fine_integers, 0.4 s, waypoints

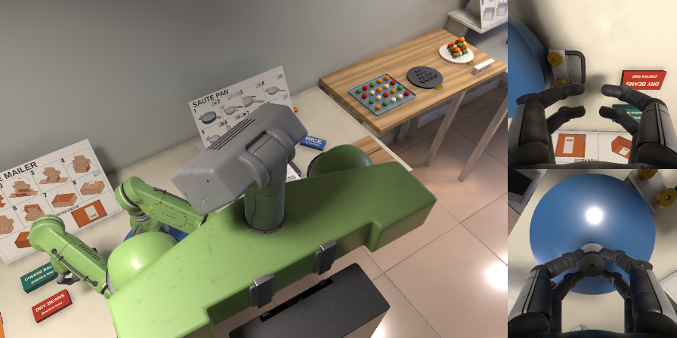R 460 181 940, 0 0 -100, 66 75 0, 20, tips 18 -18 146, 18 18 146, -18 18 146, -18 -18 146. L 457 411 941, 4 0 -100, -7 100 0, 21, tips 18 19 130, 18 -18 130, -18 -17 130, -18 18 130. Base. Camera -265 161 2041, 58 -28 -77, -47 -88 -3
45967,18091,94002,11087,29361,-52,2028,1833,-1839,14557,1842,1790,14576,-1842,1798,14591,-1842,-1789,14607,45695,41064,94137,-1091,30956,-2,2065,1788,1865,13044,1842,-1799,13048,-1842,-1741,13014,-1842,1805,13038,0,0,0

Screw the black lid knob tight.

45976,18125,94009,22259,22177,-3,535,1809,-1038,14252,1842,331,14046,-1842,430,14072,-1842,-360,14076,45679,41048,94149,-1090,30958,8,2075,1788,1859,13044,1842,-1843,13042,-1842,-1751,13006,-1842,1815,13031,-3,6,1
